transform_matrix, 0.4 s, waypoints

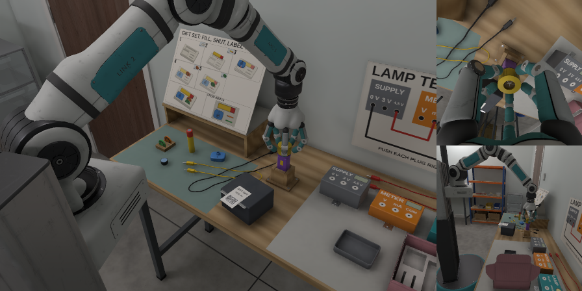R 590 -326 946, 0 0 -100, -73 -69 0, 48, tips 0 -32 146, 30 -10 147, 18 26 146, -18 26 147, -30 -10 146. Camera -288 -437 1601, 75 28 -59, 31 -95 -6
matrix: 0.687 -0.726 -0.003 0.590 -0.726 -0.687 -0.001 -0.326 -0.002 0.003 -1.000 0.946; gripper: 0.048; thumb: 0.000 -0.032 0.146; index: 0.030 -0.010 0.147; middle: 0.018 0.026 0.146; ring: -0.018 0.026 0.147; little: -0.030 -0.010 0.146

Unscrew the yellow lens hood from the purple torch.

matrix: -0.068 -0.998 -0.002 0.591 -0.998 0.068 -0.001 -0.327 0.001 0.002 -1.000 0.946; gripper: 0.044; thumb: 0.000 -0.029 0.146; index: 0.027 -0.009 0.147; middle: 0.017 0.024 0.146; ring: -0.016 0.023 0.147; little: -0.027 -0.009 0.146
